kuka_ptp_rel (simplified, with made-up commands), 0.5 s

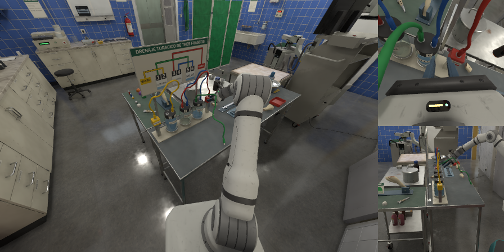R joints 20 43 79 63 44 -119, 797 -127 199, 64 43 -64, 72 -63 30, 28. Torso joints 505. Base. Camera 6 139 700, 72 -10 -69, -14 -99 0

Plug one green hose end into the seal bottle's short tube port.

PTP_REL {A1 0.18, A2 0.17, A3 -0.56, A4 -0.63, A5 0.48, A6 -0.05}
